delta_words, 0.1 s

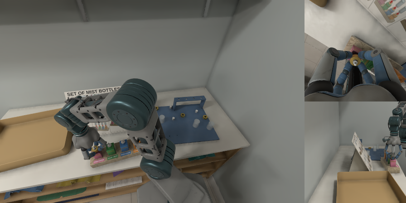R -290 602 280, 0 100 0, 100 0 4, 31, tips 0 -24 156, 25 0 157, 0 25 157, -25 0 156. Base. Camera 719, 0 70 72, 100 0 0

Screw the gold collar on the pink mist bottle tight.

R down 1 ccw 2 open 2t500499500i502500500m500501500r499500500 B500500500
